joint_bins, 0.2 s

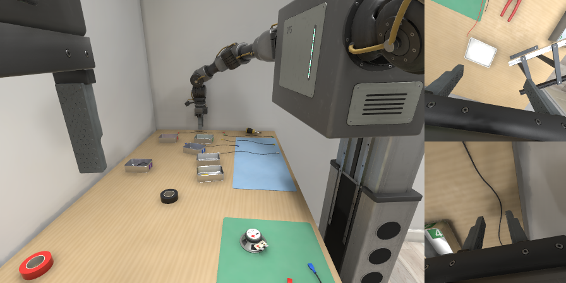R joints 80 72 -115 55 -58 16 -91, 389 -733 42, 1 0 -100, -17 -98 0, 38. L joints -29 135 27 113 -64 31 142, 448 426 354, 0 0 -100, 0 100 0, 110. Torso joints 787. Base. Camera 346 537 433, -2 -93 -36, -100 3 -3

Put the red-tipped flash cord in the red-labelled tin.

127 128 128 127 129 129 127 81 128 128 128 128 128 128 128 255 128 128 128 128
